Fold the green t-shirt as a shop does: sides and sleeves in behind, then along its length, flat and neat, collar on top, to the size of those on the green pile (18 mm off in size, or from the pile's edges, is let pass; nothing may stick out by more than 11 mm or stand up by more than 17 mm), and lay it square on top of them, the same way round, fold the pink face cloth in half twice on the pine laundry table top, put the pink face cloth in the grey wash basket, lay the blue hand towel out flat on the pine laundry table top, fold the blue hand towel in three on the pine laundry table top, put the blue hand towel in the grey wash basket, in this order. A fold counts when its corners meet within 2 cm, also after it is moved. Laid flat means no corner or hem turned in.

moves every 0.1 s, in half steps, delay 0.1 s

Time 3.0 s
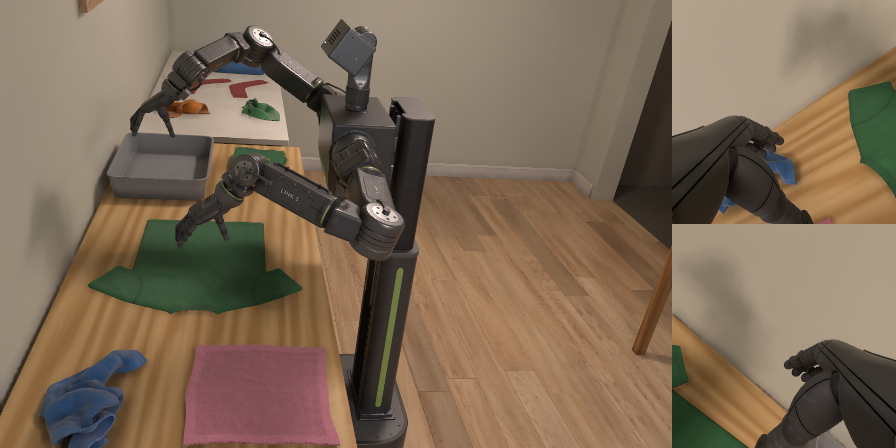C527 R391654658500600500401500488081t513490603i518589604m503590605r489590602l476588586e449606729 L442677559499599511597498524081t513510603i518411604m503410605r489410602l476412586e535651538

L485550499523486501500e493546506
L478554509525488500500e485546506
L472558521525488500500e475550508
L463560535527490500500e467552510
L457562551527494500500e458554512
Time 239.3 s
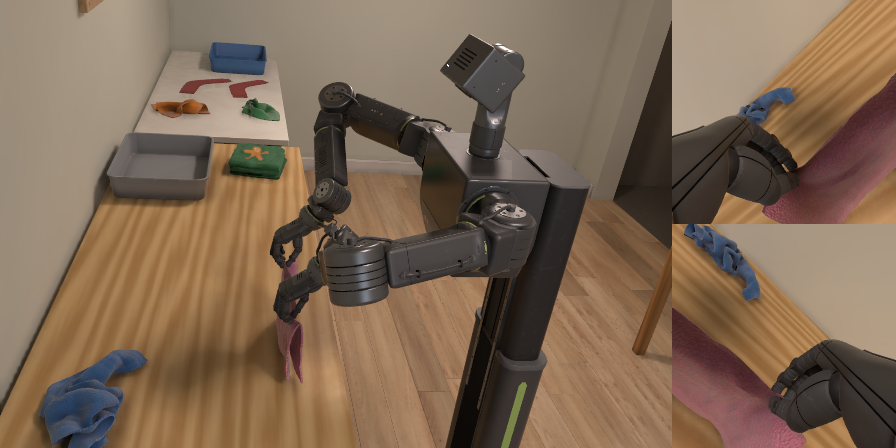C527 R488701582500600500401500489000t515535602i518549605m503548604r490545602l477546592e513621651 L495701530500600500599500512001t514465603i519451605m504452604r489456602l477455592e520630461

R512502532e536520541 L510502535e477484542
R507500523e527516527 L509502522e486488528
hold
hold
R503500497 L501498498
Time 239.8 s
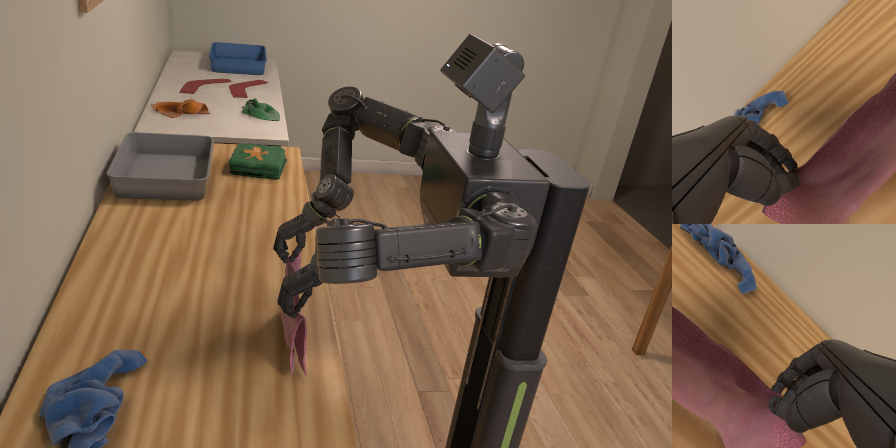C527 R490701588500600500401500489000t515535602i518549605m503548604r490545602l477546592e521625659 L496701536500600500599500512001t514465603i519451605m504452604r489456602l477455592e516626469

hold
hold
hold
hold
R503498497 L503500497
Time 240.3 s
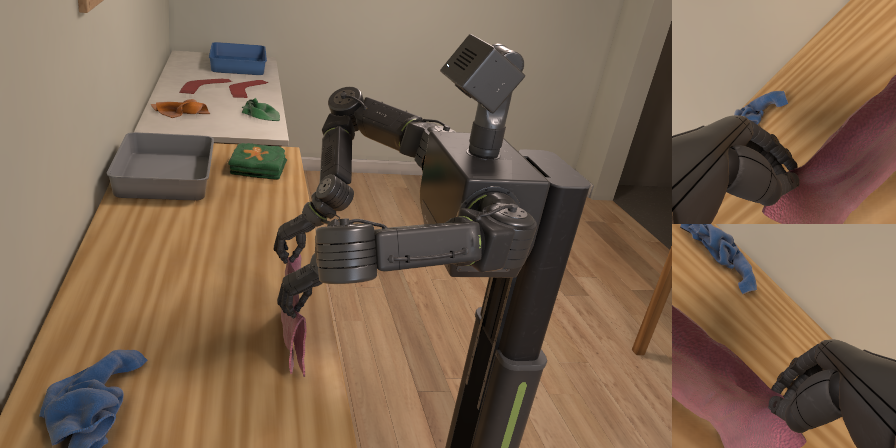C527 R490701587500600500401500489000t515535602i518549605m503548604r490545602l477546592e521625659 L496701535500600500599500511001t514465603i519451605m504452604r489456602l477455592e516626469

hold
hold
hold
hold
hold
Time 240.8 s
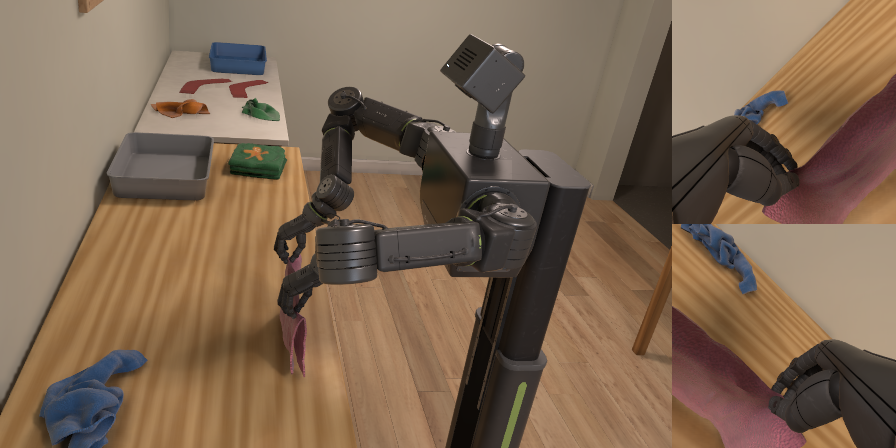C527 R490701587500600500401500489000t515535602i518549605m503548604r490545602l477546592e520625659 L496701535500600500599500511001t514465603i519451605m504452604r489456602l477455592e516626469

L501498498
hold
hold
hold
hold
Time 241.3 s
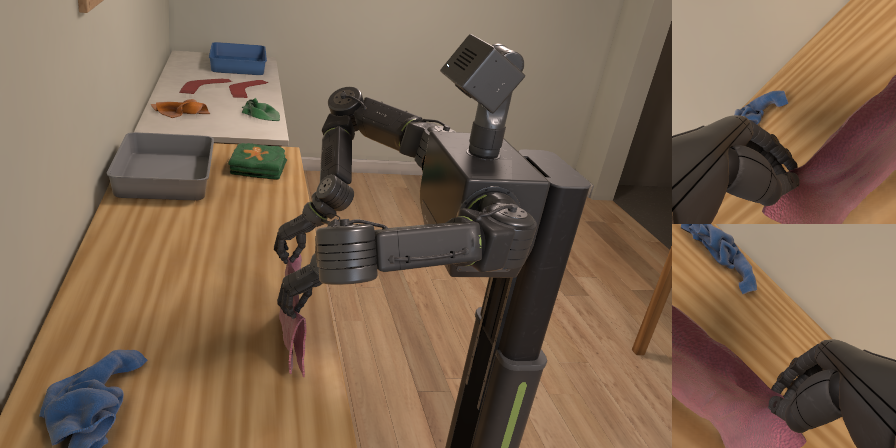C527 R490701587500600500401500489000t515535602i518549605m503548604r490545602l477546592e520625659 L496701535500600500599500511001t514465603i519451605m504452604r489456602l477455592e516626468

hold
hold
hold
hold
hold
hold
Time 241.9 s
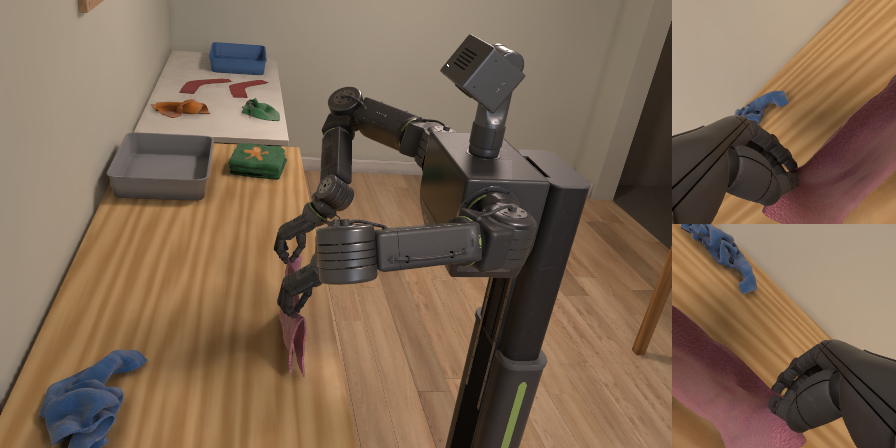C527 R490701587500600500401500489000t515535602i518549605m503548604r490545602l477546592e520625659 L496701535500600500599500511001t514465603i519451605m504452604r489456602l477455592e516626468

hold
R493502497 L493504497
R485508497 L485508497e497490507
R478512495500498500500 L478510495
R474514496e492512492 L476512495
R474514496e492520494 L474512494
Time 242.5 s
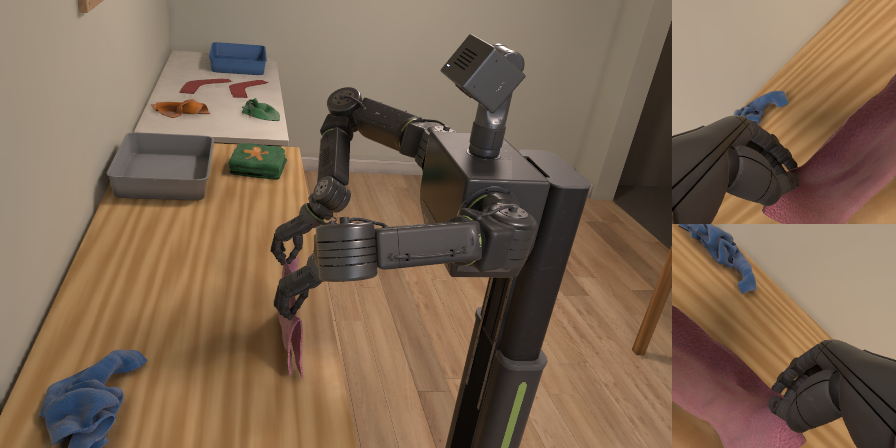C527 R488702587500600500401500488000t515535602i518549605m503548604r490545602l477546592e519626658 L494703535501600500599499511001t514465603i519451605m504452604r489456602l477455592e516625469

R472514496e490518494 L472514494
R470514495500500500500e487510489 L468514495
R466516494501500498500e486508483 L466514496500500498500
R461516493501500494500e481502480 L461516493501500496500
R459518493500500492500 L459518493501500494500
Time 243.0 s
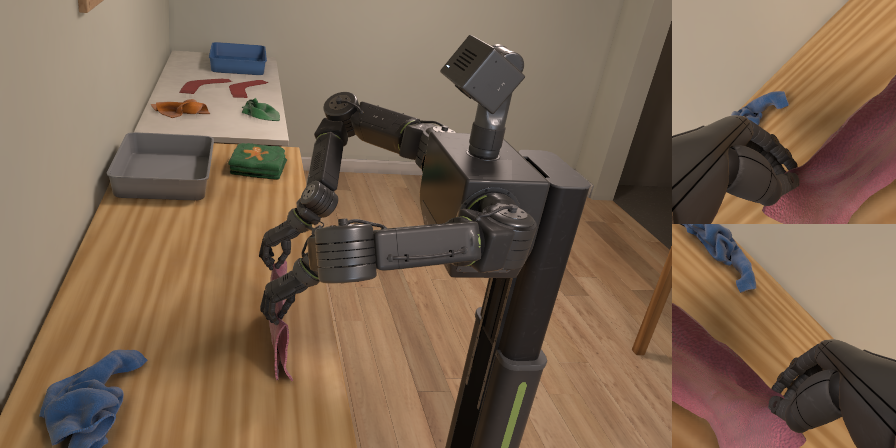C527 R480706586501600500401501488000t515535602i518549605m503548604r490545602l477546592e517629656 L487706534501600500599499511001t514465603i519451605m504452604r489456602l477455592e516627470

R457520494500500492500 L459522491502500491500
R457524494502500491500i499489496 L459524493502500489500
R457528494502500489500 L457528494502500489500
R457532494501500487500r500499500 L455532494501500487500
R457534494501500485500 L455534494503500487500e494518518
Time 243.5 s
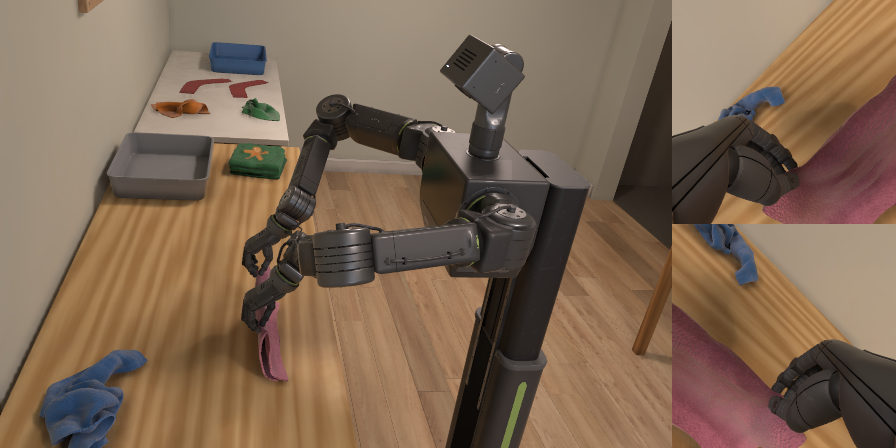C527 R471712585509600501401509488000t515535602i518549605m503548604r490545602l477546592e513629650 L477711533509600500599491511001t514465603i519451605m504452604r489456602l477455592e515629471

R455534494503500485500 L455534494503500485500e493518522
R457536494503500485500 L457536492503500485500e492522527
R459536493503500485500 L459536493503500485500
R459536493501500487500 L461536493503500487500
R462534495503500487500 L464536494503500487500
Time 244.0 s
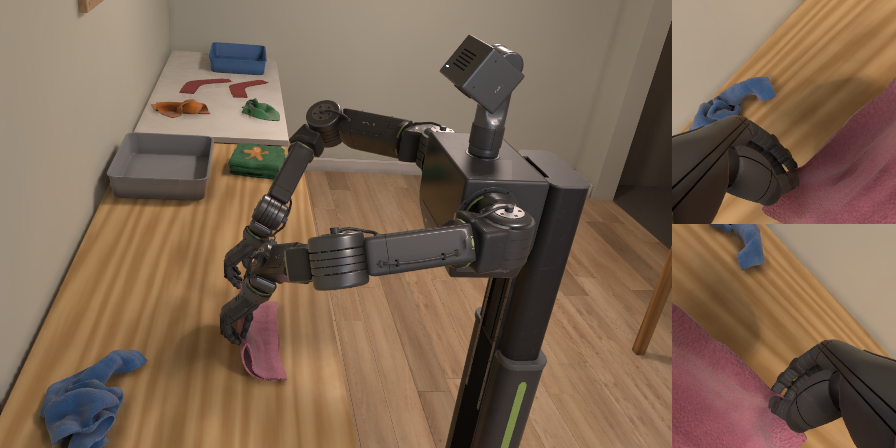C527 R461720584521598503403521488000t515535602i518549605m503548604r490544602l477546592e506631641 L467720532521598502597479511001t514465603i519451605m504452604r489456602l477455592e514634476

R464534494503500487500 L464534494501500487500
R466532494501500487500 L466534496501500487500
R470532495501500487500 L470532495501498487500
R472530494501500487500 L472530494501498487500
R474528496502500489500 L474528496502500489500
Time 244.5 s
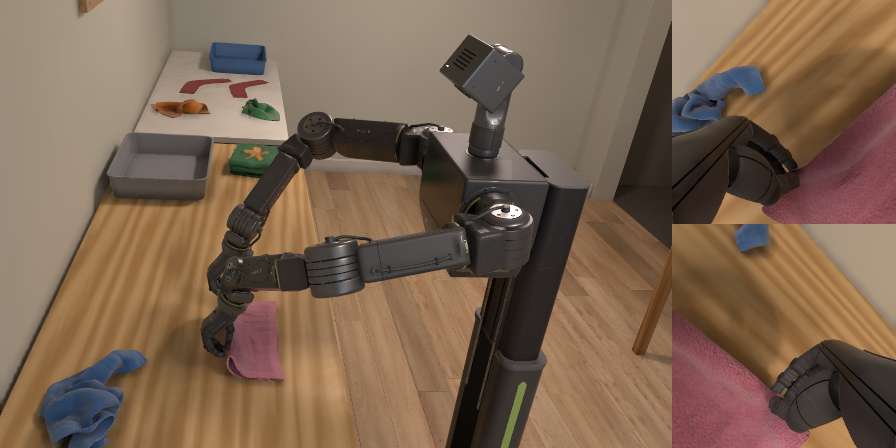C527 R452728583532595504406532488000t515535602i518549605m503548604r490544602l477546592e502636631 L459728531532595503594468511001t514465603i519451605m504452604r489456602l477455592e513642483

R476524495502500489500 L476526495502500489500
R479522497502500491500 L476524495502500491500
R481522496502500491500 L478522495502500491500
R481522496502500491500 L479520497500500492500
R483520496500500492500 L485518497500500492500
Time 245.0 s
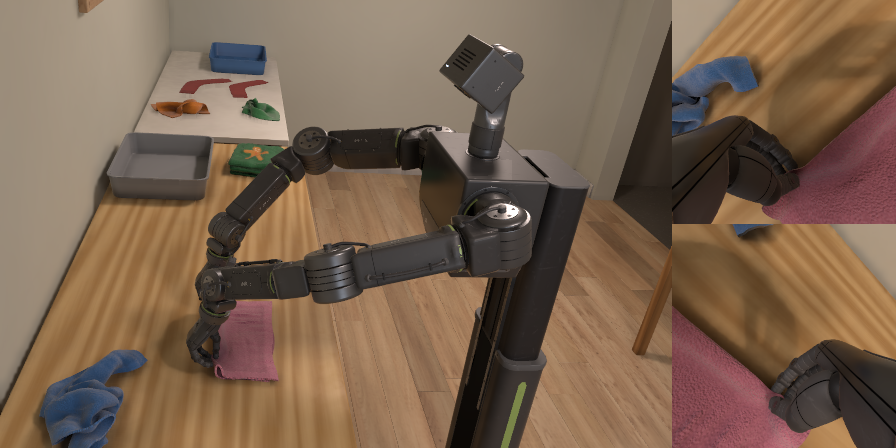C527 R447734582540591505409541489000t514535602i518549605m503547603r490544602l477546592e500644623 L452734530540591505591460511001t514465603i519451605m504452604r489456602l477455592e514651492

L493512497t502481491
L501506498
R502498500
hold
hold
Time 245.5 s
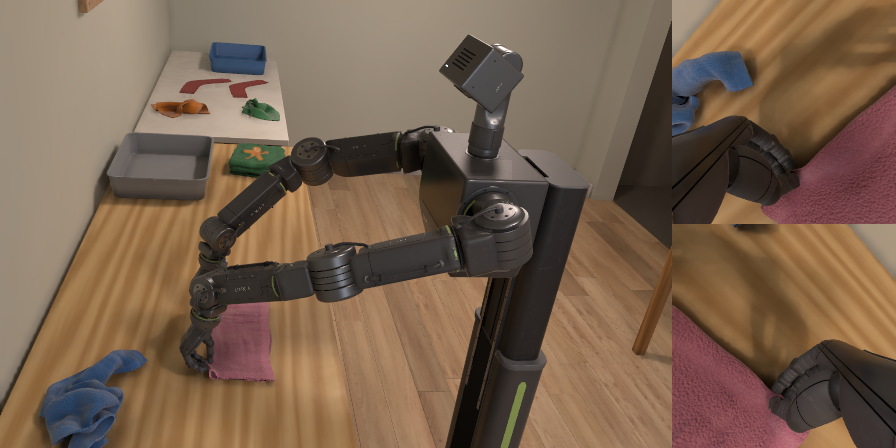C527 R444737582544590505411544489000t514535602i518549605m503547603r490544602l477546592e500648618 L450737530544590505589456511001t514465603i519451605m504452604r489456602l477455592e515655501

hold
hold
L506496499
hold
L507496496
L505496497
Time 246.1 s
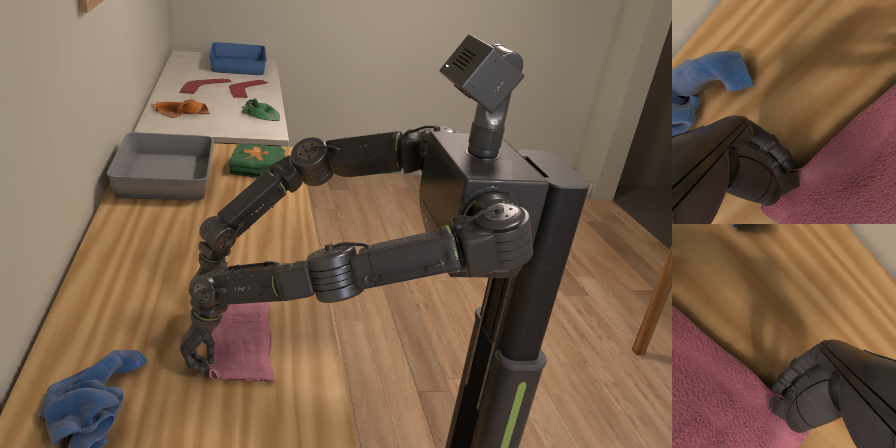C527 R444737582544590505411544489000t514535602i518549605m503547603r490544602l477546592e500648618 L450737530543590505589456511001t514465603i519451605m504452604r489456602l477455592e515655501

hold
hold
hold
R501498498501500504500 L504498499501500504500t501483493i498511496m500504499
R499498496500502508500 L500496498500500508500t500492497i498506498m500501500r500497500l500497500
R497496497501502512500t500510496i499492498m501498500r500502500l500502500 L498496499499500513500t499503500i499500499m499499500r500494500l500495500e502502481
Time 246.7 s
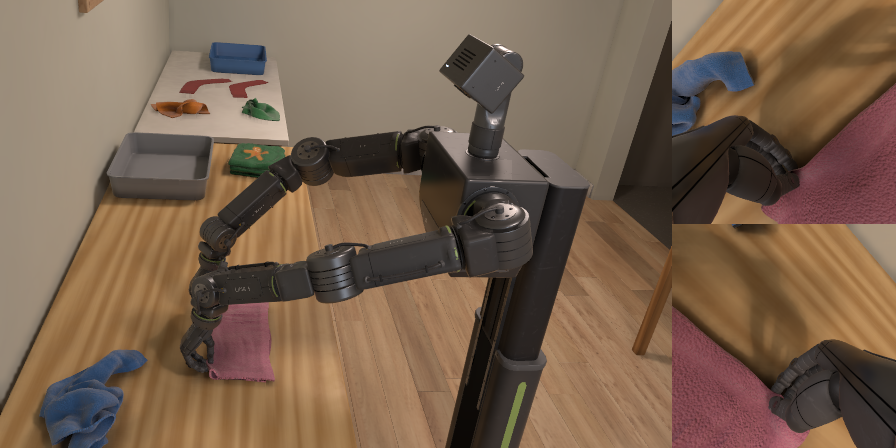C527 R444737582543590505410543489000t514535602i518549605m503548603r490544602l477546592e500648618 L450737530542590505590457511001t513465604i518451605m504452605r489456602l477455592e515655500

R495496497499502515500t499499500i499499499m500503501r500506500l500506500 L498496499499500515500t499507501i500499500m499498501r500493500l500495500
R495496497500500516500t498491502i499504500m500505501r500508500 L498498499500500516500t499510501i500495500m500495500r500493500l500494500
R495496497498500519500m500505501l500506500 L498496499498500517500i500496500m500497500r500496500l500495500
R497496497499500521500t499488502i500507501m500506501r500507500l500507500 L498496499498500519500t500507500i500495500m500495500r500495500l500493500
R497496497497500521500t500494501i500503501m500503501r500503500l500505500 L498496499499500521500t500502500i500498500m500498500r500498500l500496500
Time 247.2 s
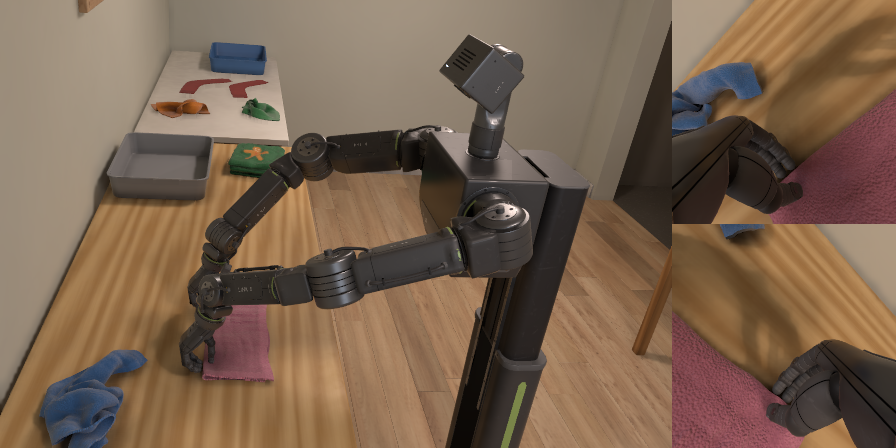C527 R442737581531595504406531489012t513528604i518552605m503552605r490552602l477553592e500646620 L448737529531595503594468511015t512475605i518447605m503448605r489447602l477447592e515654494

R498498499497500523500t500494500i500505500m500505500r500505500l500506500 L498498499497500523500t501504500i500496500m500495500r500495500l500495500
R498498499497500523500t500498500i500502500m500502500r500502500l500502500e506504517 L498498499498500525500t500502500m500497500r500497500
R498498499497500523500t500496500i500504500m500504500r500505500l500504500 L498498499498500525500t500504500i500495500m500495500r500495500l500495500
R495498497495500524500t500498500i500502500m500502500r500503500l500502500 L496498499499500523500t500502500i500498500m500498500r500498500l500498500
R491498498497500523500t500496500i500504500m500504500r500504500l500504500 L493498497499500521500t500504500i500496500m500496500r500496500l500496500
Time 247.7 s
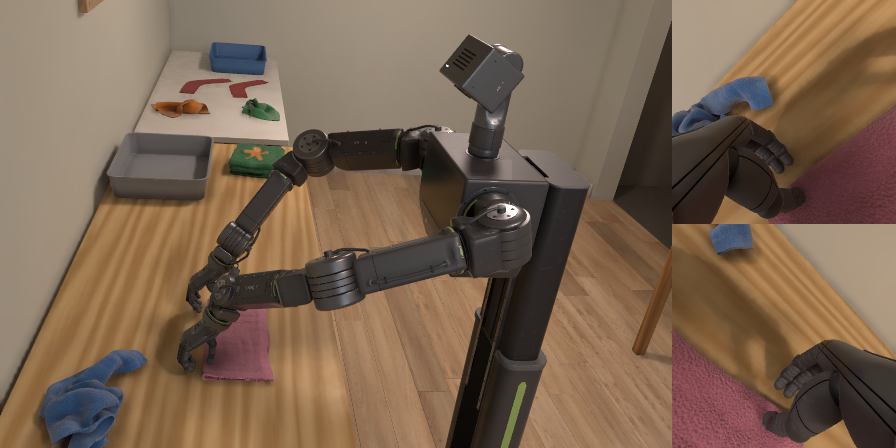C527 R440737581514599503402514489025t512521604i518558605m503558605r489558602l477560592e501645624 L446737529513599502598486512025t512479604i518442605m503442605r489441602l476439592e514652489

R489500498497500521500t500498500i500502500m500502500r500502500l500502500 L489500496499500521500i500498500m500498500r500498500l500498500
R489500496498500517500t500497500i500502500m500503500r500502500l500503500 L487500497498500517500i500498500m500498500r500497500l500498500
R487498497497500515500i500501500 L487500497497500515500i500499500m500499500r500499500
R489498498499500513500m500501500l500501500 L489498498499500513500
R489498498 L491498498498500511500
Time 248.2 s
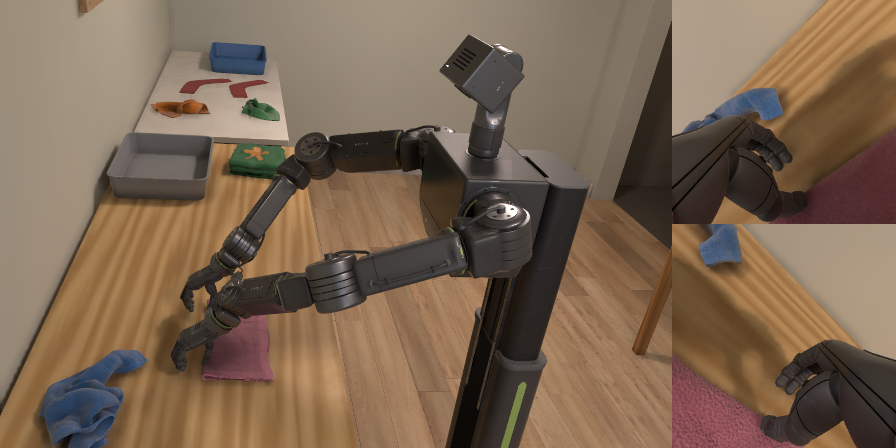C527 R436737580500600500401500489032t512517604i518561605m503562605r489562602l477564592e502647626 L442737529500600500599500512031t512482604i518439605m503439605r489438602l476437592e515653488

R491498498499500506500 L491498498
R493498497499500506500 L493498497499500504500e504514507
R496498499
hold
L502498500500498502500
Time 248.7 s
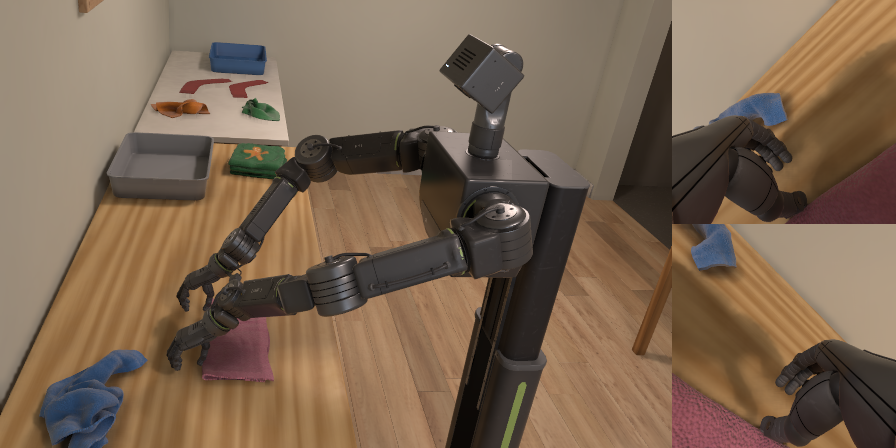C527 R434737580495600500401495489032t512517604i518561605m503562605r489562602l477564592e503649626 L440737529495600500599505511031t512482604i518439605m503439605r489438602l476437592e515655489

hold
hold
hold
R511490502500500498500 L510490498500502498500
R517482502501498496500 L516482500501502496500
R524474505501498494500 L525474500501500494500
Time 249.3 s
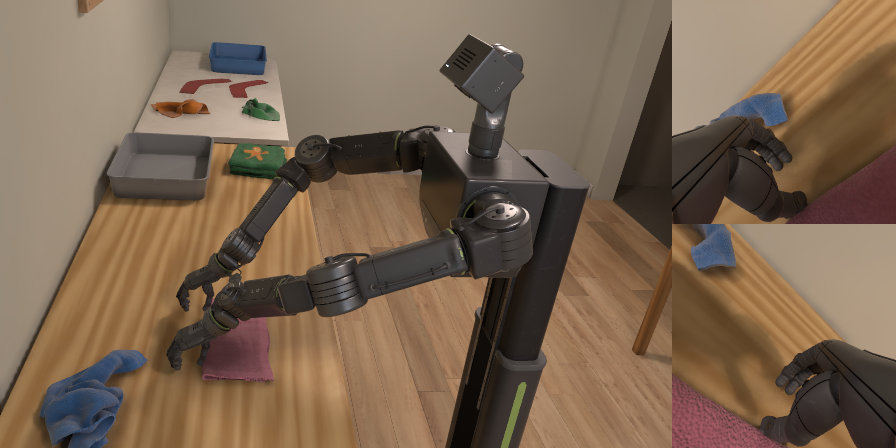C527 R434737580495600500401495489032t512517604i518561605m503562605r489562602l477564592e503649626 L440737529495600500599505512031t512482604i518439605m503439605r489438602l476437592e515655489

R530474505501498494500 L529474501500500492500
R536478506501500494500 L535478502501500494500
R543482506 L542484502
R550488504500500498500 L550488503
R557490505 L555490506
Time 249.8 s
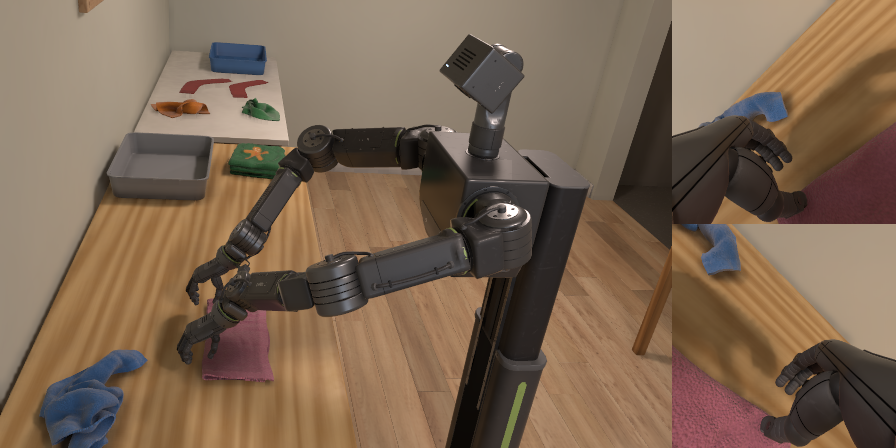C527 R441732581499600500401499488032t512517604i518561605m503562605r489562602l477564592e504644632 L447732529499600500599501512031t512482604i518439605m503439605r489438602l476437592e515650482

R557494507 L557494507e505492476
R553496506 L555496506e504492481
R547504505 L546504503
R538510503 L537510501
R531516503 L531516503
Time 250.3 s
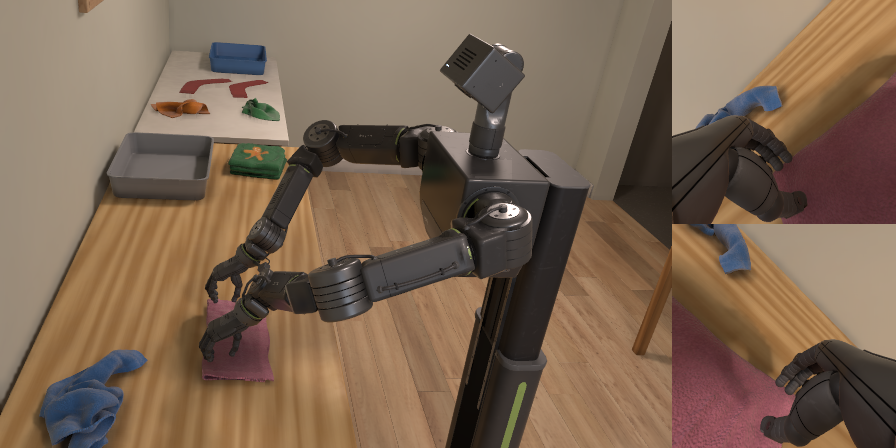C527 R452731583499600500401499488032t512517604i518561605m503562605r489562602l477564592e507643639 L459731531499600500599501512031t512482604i518439605m503439605r489438602l476437592e516649476

R525518502 L527518502
R516514500 L517514502
L508506500
R504500499
hold
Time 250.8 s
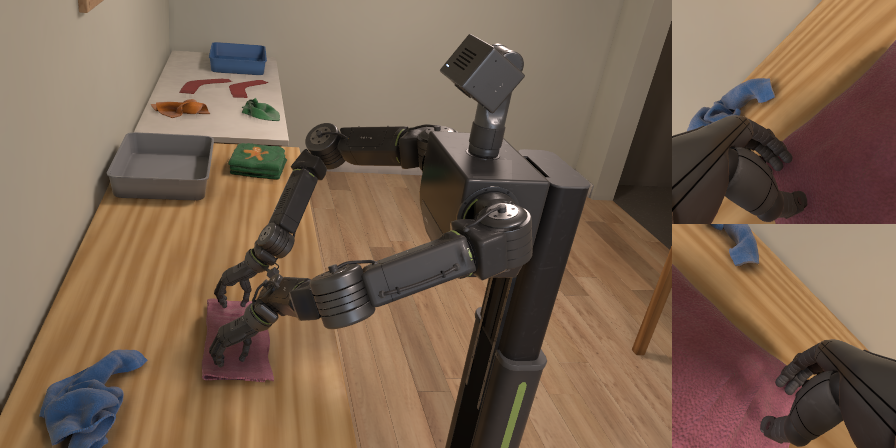C527 R457734583500600500401500488032t512517604i518561605m503562605r489562602l477564592e509646641 L463734531500600500599500512031t512482604i518439605m503439605r489438602l476437592e517651476

hold
hold
hold
L500500500
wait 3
R502502500 L502500500
R501504498 L504504499
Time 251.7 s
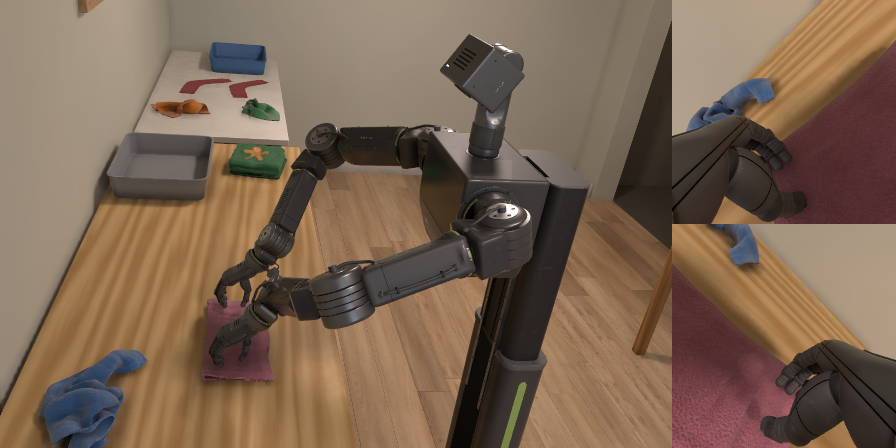C527 R457734583500600500401500488032t512517604i518561605m503562605r489562602l477564592e509646641 L463734531500600500599500512031t512482604i518439605m503439605r489438602l476437592e517651476

R501506498 L504506499
R501506498 L504508499
R502508500 L502508500
R502510500 L502508500
R502512500 L500510500
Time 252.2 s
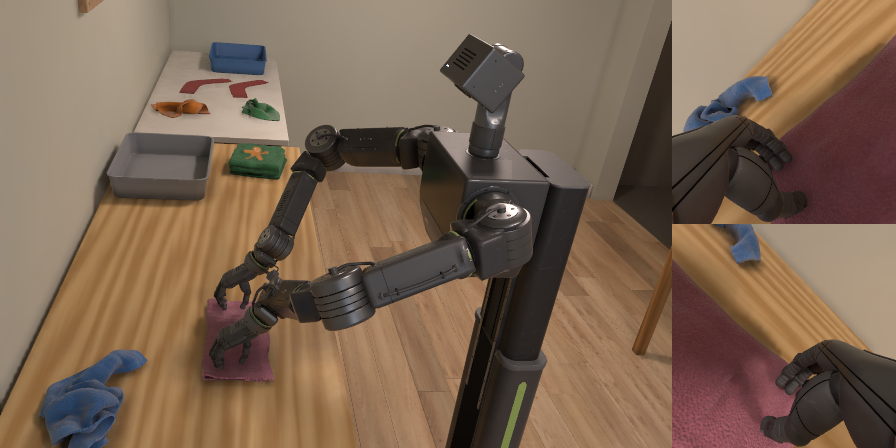C527 R457736583500600500401500488032t512517604i518561605m503562605r489562602l477564592e508647640 L463736531500600500599500512031t512482604i518439605m503439605r489438602l476437592e517652476

R500510498 L498510499
R496506499 L495508497
R489502498 L493502497
R487500497 L489500496
R487500497 L487500497
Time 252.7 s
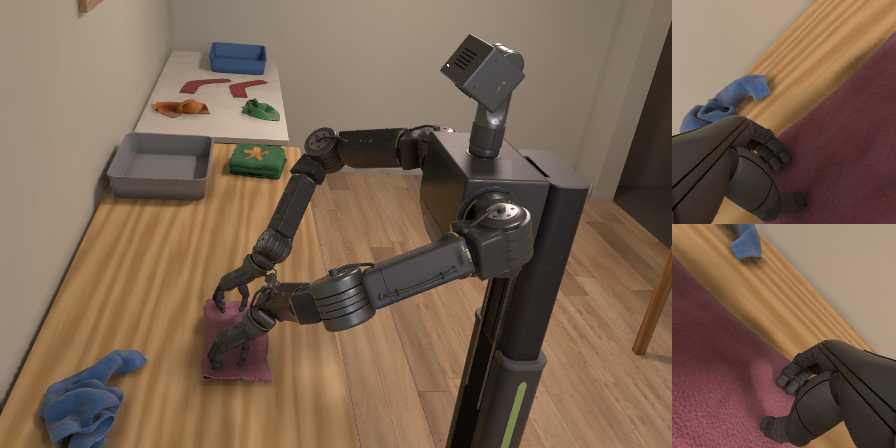C527 R456738583500600500401500488032t512517604i518561605m503561605r489562602l477564592e508648639 L462738531500600500599500512031t512483604i518439605m503439605r489438602l476437592e517654477

R489500496i500501500 L487500497t500501500
R489500498 L489500496
R491498498t501501500 L491500498
R491498498 L493500497t501500500
R493500497 L494500499i500499501m500499501
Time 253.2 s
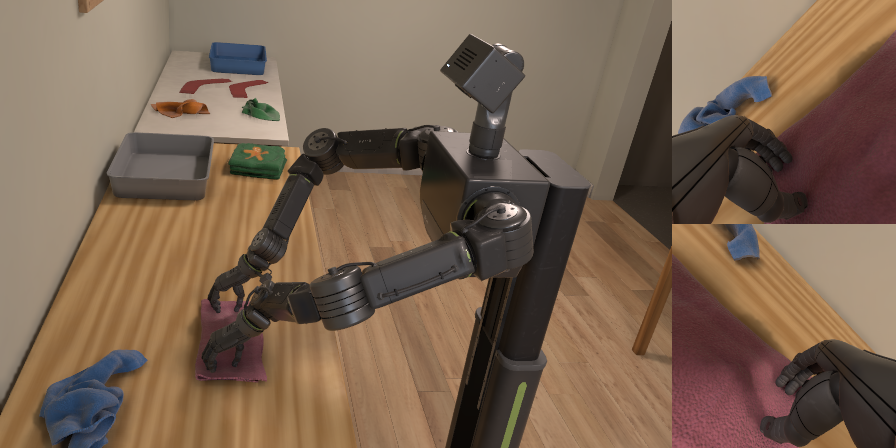C527 R453738583500600500401500488032t513517604i518561605m503561605r489562602l477564592e507648637 L459738531500600500599500512032t512483604i518439605m503439605r489438602l476437592e517654479

R494500499i500501500 L494500499
hold
L500500498
Li500498500
Rm500501500 Lm500498500
Rt499500500
R501498498t499499500i500503500m501503500r500501500l500501500 L501498498t500502501i500497500m501497500r500499500l500498500
R501490498 L502490500e496488501
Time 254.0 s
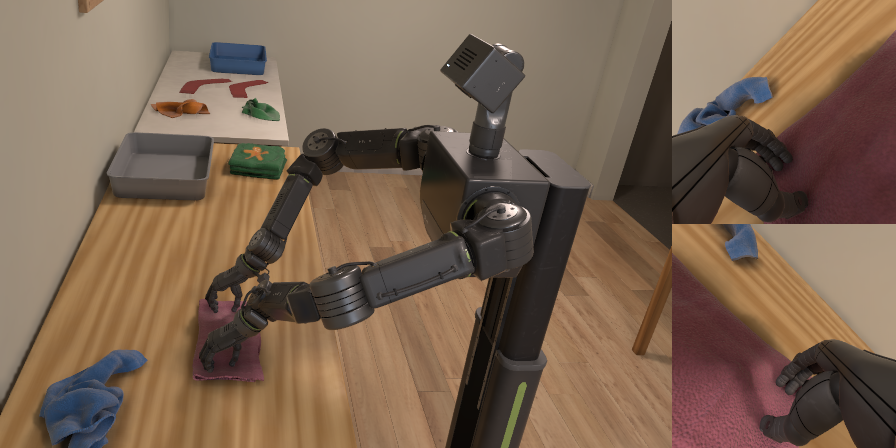C527 R452738583500600500401500488032t513517604i518561605m503562605r489562602l477564592e507648636 L458738531500600500599500512032t513483604i518439606m503438605r489438602l476437592e517654479

R504482499t500497500i500505500m500504500r500503500l500503500 L504482499t500504500i500495499m500496500r500497500l501497500
R506478501t500496500r500503500 L506476501t500504500i500495500m500495500r500497500l501497500
R511478502r500503500l500503500 L510476500t500502500i500499500m499499500r500498500l500498500
R515482503t500495500i500503500m500503500r500505500l500505500 L516482500t500504500i500497500m500497500r500495500l500495500
R521486503500500502500t500497500i500501500m500502500r500503500l500503500 L524488498500500502500t500503500i500499500m500499500r500497500l500497500
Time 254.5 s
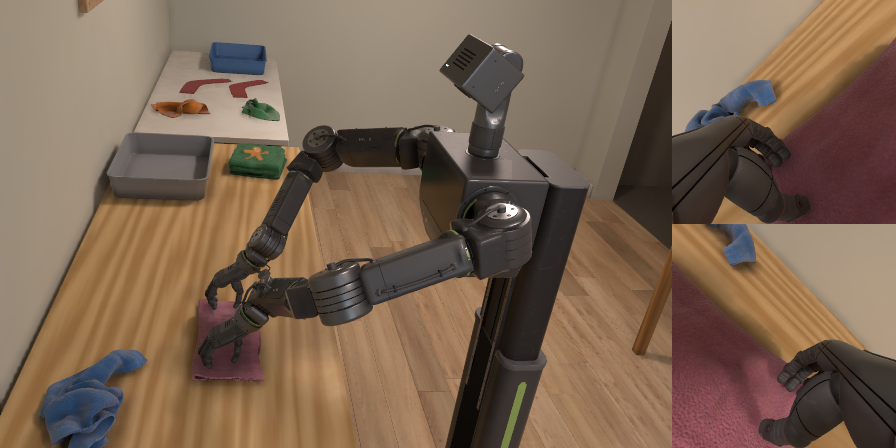C527 R452735583500600500401500488040t512514604i518566605m503566605r489565602l477567592e507646638 L458735531500600500599500512041t513487605i518433605m504433605r489435602l477433592e516651478

R530490505499500506500t500492500i500506500m500507500r500508500l500507500 L536492496499500506500t500508500i500493500m500493500r500492500l500492500
R539492507498502509500t500498500i500502500m500502500r500502500l500502500 L546494495500500508500t500502500i500499500m500498500r500498500l500499500
R543494508498500509500t500494500i500506500m500506500r500506500l501503500 L550496494498500509500t500506500i500494500m500494500r500494500l500496499
R543498506499500506500t500498500i500502500m500502500r500501500 L549498497499500506500t500503500i500497500m500497500r500497500l500498500e506502484
R536506506t500493500i500507500m500507500r500507500l500506498e524528521 L541506499499500504500t500508500i500492500m500492500r500492500l500493498
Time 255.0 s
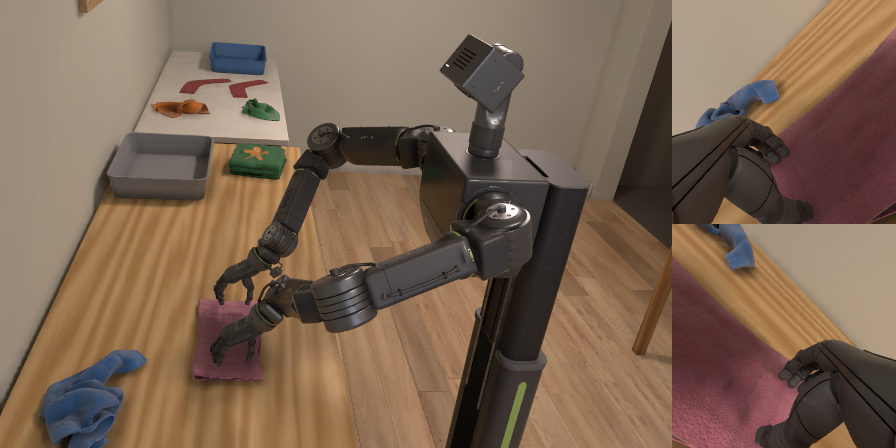C527 R458733584495600499401495488051t512508604i518571605m503571605r489572602l477573592e510646643 L466733530495600500599505512051t513492605i518429605m504429605r489429602l477427592e518651473

R525508502t500489500i500510500m500511500r500510500l500509496e520530516 L533514500t500511500i500490500m500489500r500490500l500491497
R513508503r500510500l500509496 L521512501i500491500r500491500l500493497
Ri500506500l500506497
Rl499504498
Lr500499500
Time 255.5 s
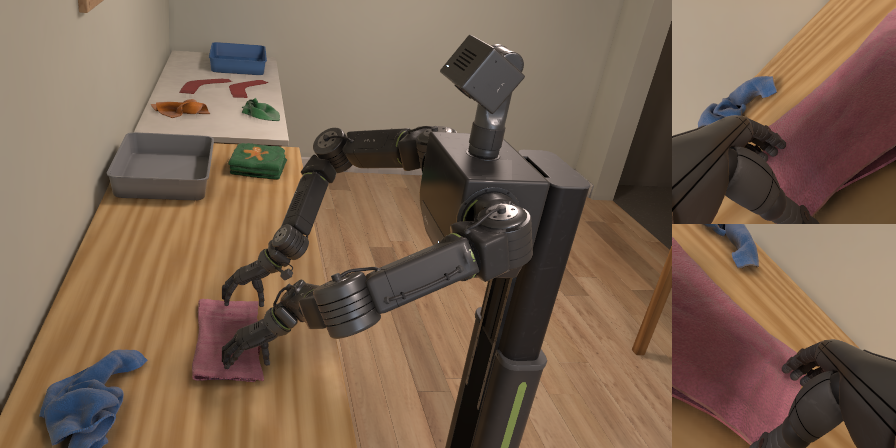C527 R463734585494600499401494488075t512495605i518583605m503583605r489584602l477581589e514650647 L472735530493600499599507512076t513505605i518416605m503416605r489416602l477417588e519653472

hold
R505498495t500499500i500501500m500501500r500501500l499504498e504510499 Lt500501500i500499500m500499500r500499500l500499500
R507500488498492499500e532546513 L504500493500502500500
R504500501500486500500e563574530 L506500484500506500500
R502500516500480502500e562560535 L507500478500508500500
R501502522501480504500 L507500476500508500500
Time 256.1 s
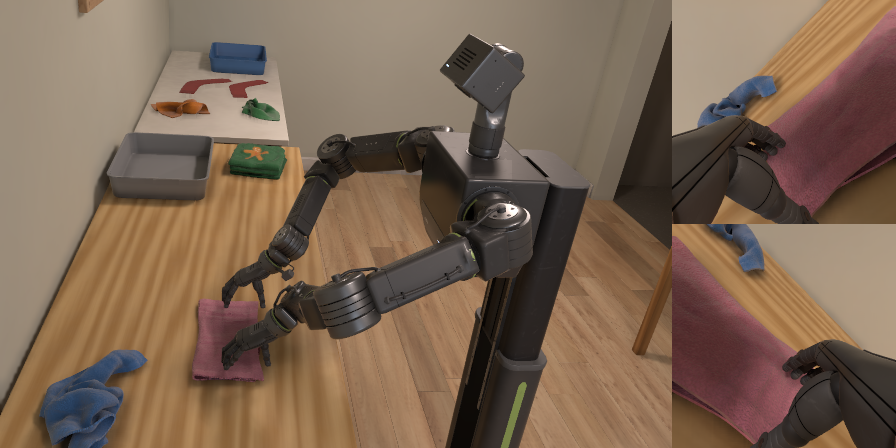C527 R464734584495600499401495484078t512494604i518585605m503584605r489585602l477582589e519657649 L472735529493600499599507510078t513506605i518415605m503415605r489415602l477417588e519652471

R503506514499482502500l500502499 L505504478500508500500
R503510505499486502500 L504506483
R502512501e508514500 L504512489
R502514500e516528496 L503514495
R501516498500498500500e523540493 L504516499
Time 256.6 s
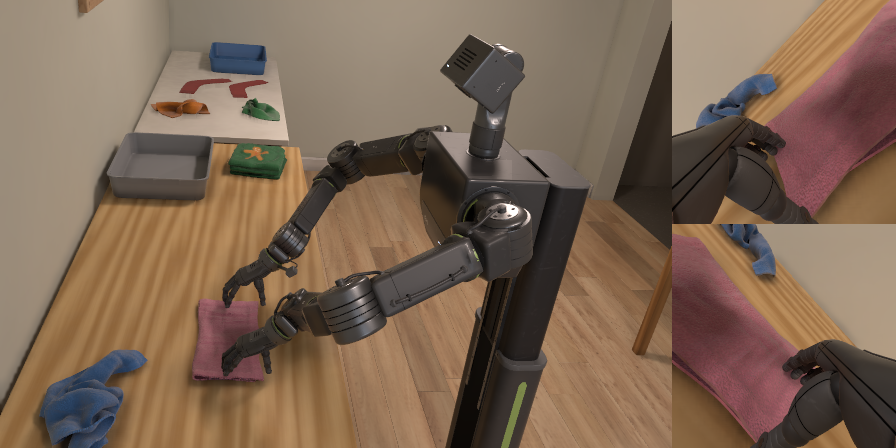C527 R464736587493600498404493472078t512494604i518585605m503585605r489585602l477584588e525661653 L473736525493600499600507505079t513506605i518415605m503415605r489415602l477417588e521652467

R502516500e527544492 L502516500
R502512501e519532493
Re509518496
hold
hold
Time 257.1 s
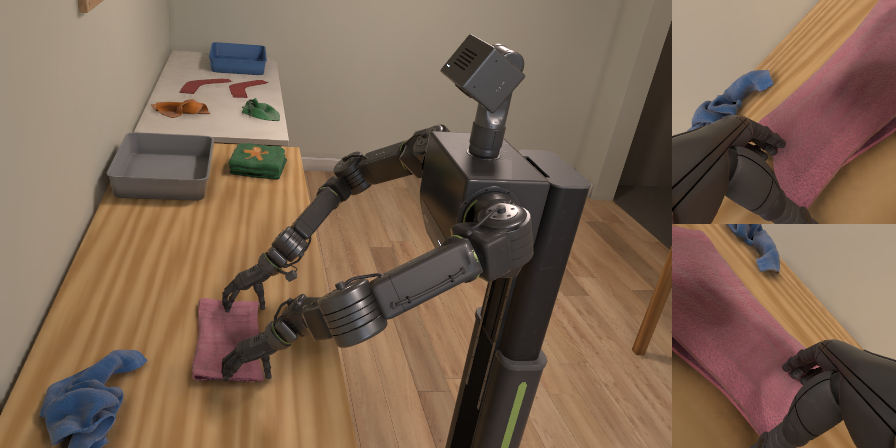C527 R464739587493600498405493471079t512494604i518585605m503585605r489585602l477584588e529668652 L473739525493600499600507505079t513506605i518415605m503415605r489415602l477417588e521654467

hold
R502498500502502500500i499499500 Lt500498501i500501500r500504500l500502501
R501496498501502498500 L500502500500502502500t500492502i500504501m500502500r500505500l500503501
R500492498 Lt500498500i500501500m500501500r500503500l500501501
R500492498501502496500 L500502498t500493501i500504501m500502500r500502500l500501500
R500490500 L498502499t500486501i500508501m500504500
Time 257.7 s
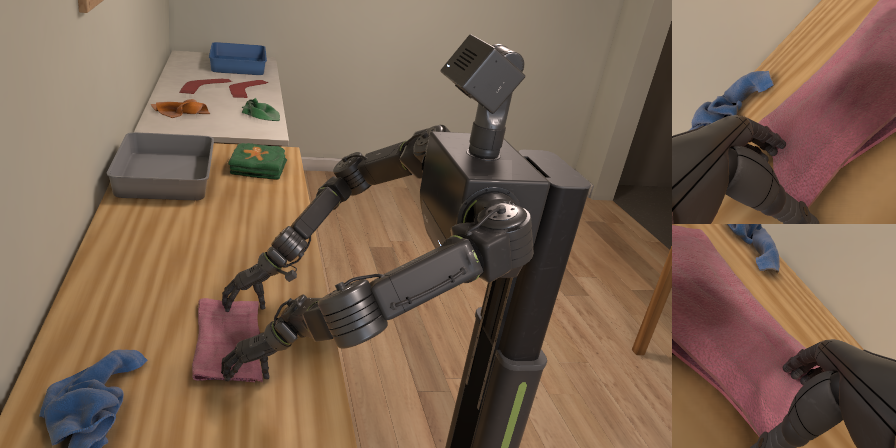C527 R464739587494600498404494472078t512494604i517584605m503585605r489585602l477584588e529668652 L473739525492600500600508505073t513502606i518416606m503416605r489419602l477420590e521654467

R500490498501502496500i501500500 Lt501477501i500513502m500507500r500502500l500501500
R498490499501502496500 L498502500t501479500r500502500l500501501
R498490499501504496500 L498504499t501483499i500509500m500505500r500503500l500502501
R498490499501504498500 L498504499t501489498i500508499m500503500r500503500
R497488497501504498500 L498504499t501487495i500517497m500514499r500506500l500505502
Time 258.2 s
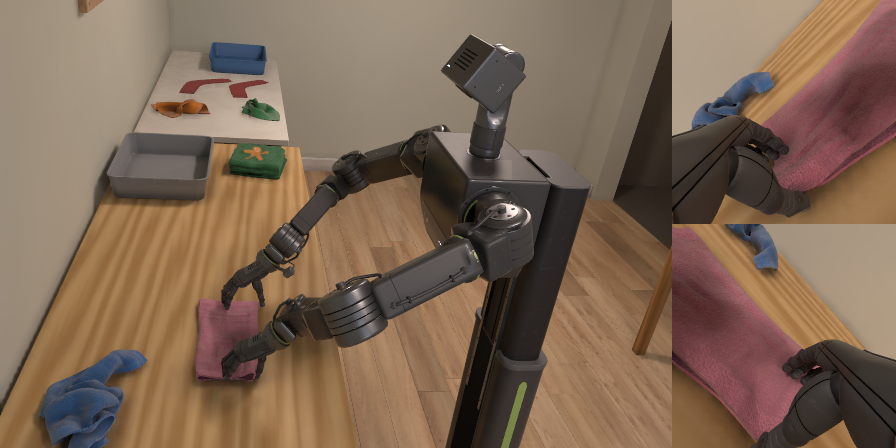C527 R463737587498600499404497474078t512494604i518584605m503585605r489585602l477584588e528667652 L472739525492600500600508504046t513483606i518426607m503424605r489422602l477421590e521654468

R497486497501504498500 L500502498t500494497i500514498m500512499r500510500l500509501
R497486497501504496500 L500502498t500499498i500510498r500511500l500510501
R498488499 L500502498t499508501i500501500m500500501r500505500l500504500
R500488498501504496500 Lt499510502m500499501r500503500l500503500
R500490498 L500502500t499516502i500492501m500493501r500495500l500496500
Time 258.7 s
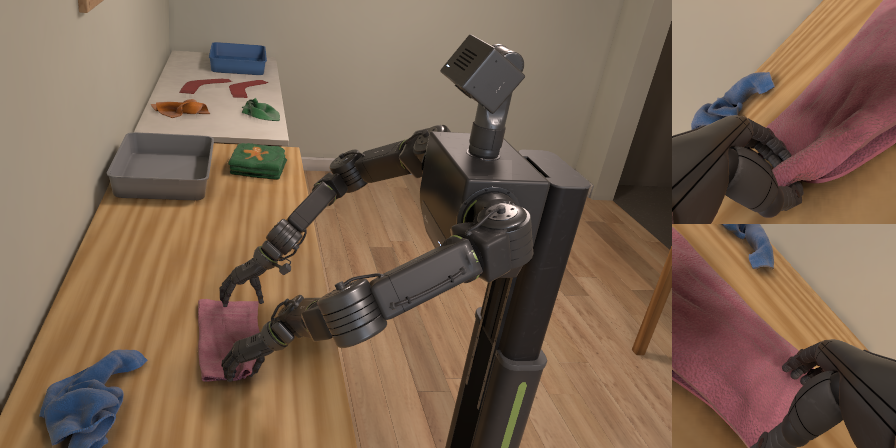C527 R462734586500600500403500477078t512494604i518584605m503585605r489585602l477584588e526666651 L471739525492600500600508504026t514475603i518438605m504436604r489434602l477432592e521654468

R497490497501504498500 L498502499t499508501i500496501m500498501r500500499l500499500
R498492499 Lt500510500i500490500m500492500r500495500l500495500
R498492499501502498500 Lt500502500i500495500m500497501r500501500l500501500
R498492499501502498500 L500502498t500506500i500490500m500492500r500495500l501498500
R498492499501502498500 Li500491500m500493500
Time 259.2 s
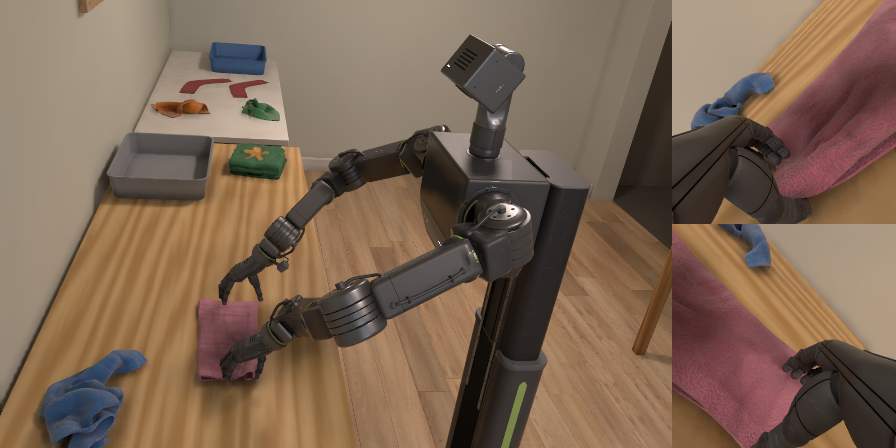C527 R462732586502600501402502479078t512494604i518584605m503585605r489585602l477584588e525665650 L470739525492600500600508504047t513490605i518431605m504430605r489430602l477428592e521654468

R500494498500502498500
L500502500t500502500l500498500
Lt500502500
Lt500502500
Lt501496500i500501500m500501500r500502500l500502500
R502500500 L501500498500500502500t501488499i500506500m500503500
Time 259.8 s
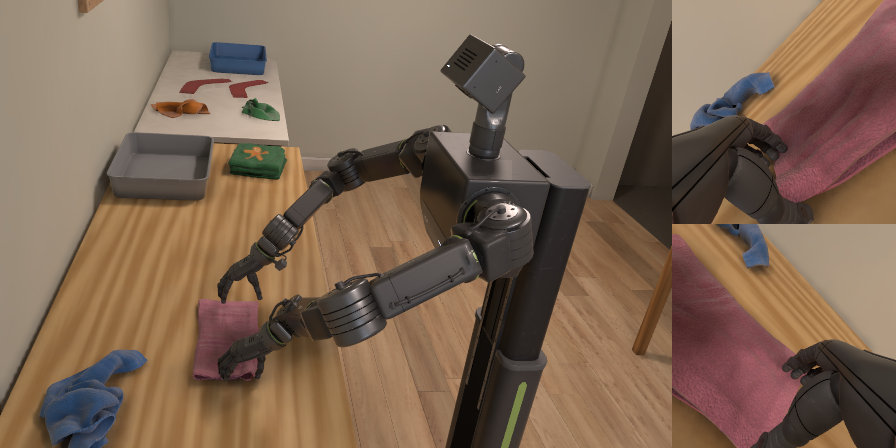C527 R461731586504600501402504480078t512494604i518584605m503585605r489585602l477584588e525665650 L470739525492600500600508504058t512494605i517423605m503423605r489427602l477425592e521654468

L501500498499500506500t501481498i500510500m500506500
L503498497500500510500t501483498i500511500m500507500r500503500l500502500
L504496499499500515500t500491499m500506500r500505500l500505500
L504492499500498516500t500498500i500506500m500506500r500508500l500507500
L502490500498498519500t500502501r500508500l500507500e502508501
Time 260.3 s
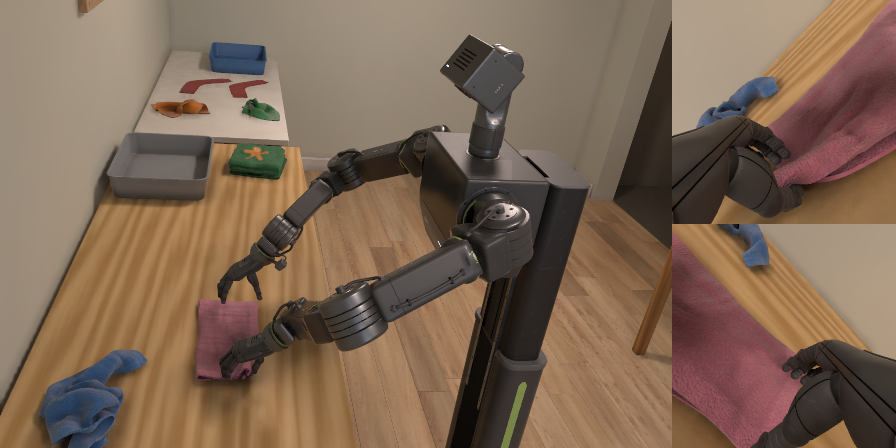C527 R461732586504600501402504480078t512494604i518584605m503585605r489585602l477584588e525665650 L470739525486599499599514504030t513475603i517433605m504431605r489432602l477431592e522655467

L500488500499496521500i500503500m500504500r500506500l500505500e502506501
L498488500500498516500t500502501r500504500l500504500
L496488499501498512500t499513501i500496500m500498500r500494500l500494500
L493490497500498508500t499518501i500490500m500491501r500489500l500490500
L493494497i500491500r500489500
